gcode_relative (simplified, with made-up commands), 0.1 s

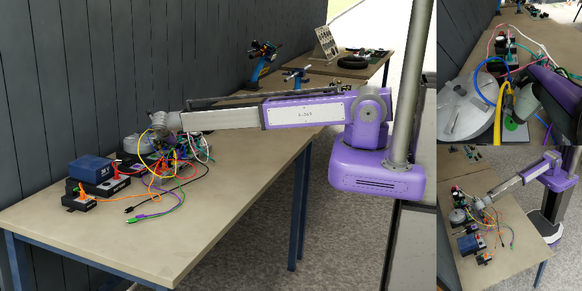R 881 -160 66, 61 -20 -77, -46 -87 -14, 0, tips 17 37 103, 19 61 105, 7 32 69, -8 28 63, -18 31 56. Base. Camera 87 1556 805, 27 -89 -37, -95 -30 1

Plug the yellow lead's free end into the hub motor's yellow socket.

G91 G1 X-0.5 Y0.2 Z-0.1
